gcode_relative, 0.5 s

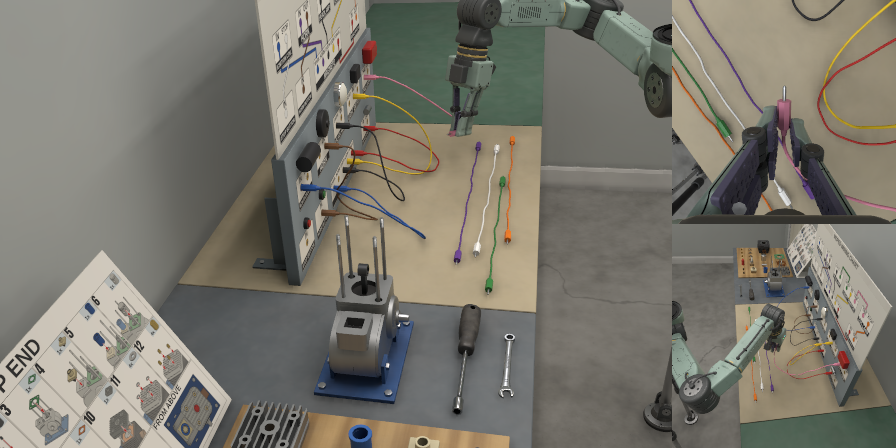R 656 -32 120, 14 21 -97, 85 -53 0, 12. Base. Camera 513 1501 812, 24 -82 -52, -97 -23 -8

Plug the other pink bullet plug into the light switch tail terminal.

G91 G1 X-1.4 Y-57.1 Z33.6 A9.6 B-6.6 C-34.7 S0.0
